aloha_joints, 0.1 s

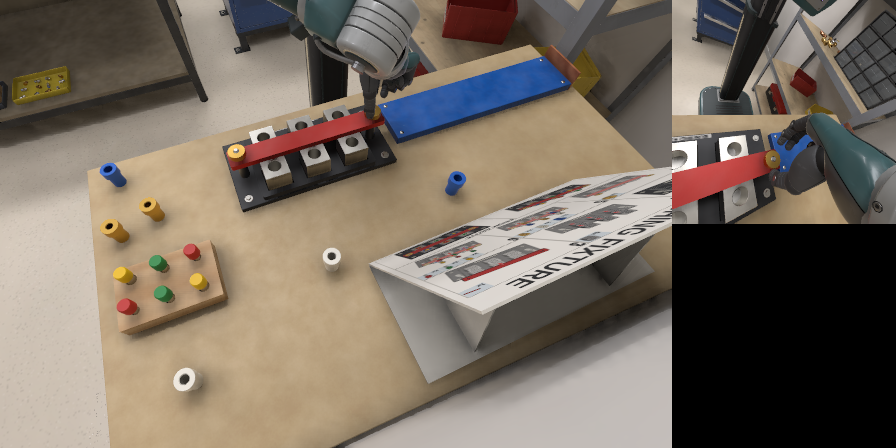R joints 88 41 -95 77 126 -92 -104, 514 -141 951, 0 1 -100, -75 66 1, 38, tips 15 20 125, 24 73 125, 6 74 125, -10 41 66, -22 39 60. Torso joints 695. Base. Camera 920 -376 1386, -43 17 -89, 37 93 0
[1.540, 0.708, -1.664, 1.345, 2.206, -1.598, -1.810, 0.40, 0.015, 0.020, 0.125, 0.024, 0.073, 0.125, 0.006, 0.074, 0.125, -0.010, 0.041, 0.066, -0.022, 0.039, 0.060, 0.695, 0.000, 0.000, 0.000]

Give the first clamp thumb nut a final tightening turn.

[1.539, 0.709, -1.665, 1.350, 2.198, -1.594, -1.809, 0.40, 0.015, 0.020, 0.124, 0.024, 0.074, 0.125, 0.006, 0.073, 0.125, -0.010, 0.041, 0.066, -0.022, 0.039, 0.060, 0.696, 0.000, 0.000, 0.000]
